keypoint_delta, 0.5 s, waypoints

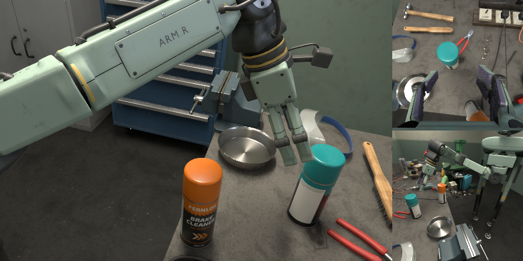R 187 303 409, 48 87 -8, -17 0 -98, 82. Camera 522, 4 59 81, 100 -7 0

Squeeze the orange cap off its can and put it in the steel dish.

R359485466480518507441517482
